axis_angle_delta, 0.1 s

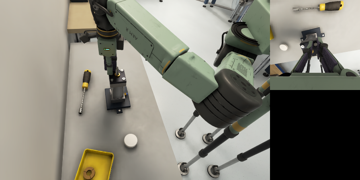R 679 92 165, 0 -1 -100, 9 -100 1, 11. Base. Camera 575 513 584, 0 -63 -78, -99 -11 8

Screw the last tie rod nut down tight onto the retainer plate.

position: 0.0 -0.1 0.0; rotation: 0.01 -0.01 1.00 24.5; gripper: 1.5
base: 0.0 0.0 0.0
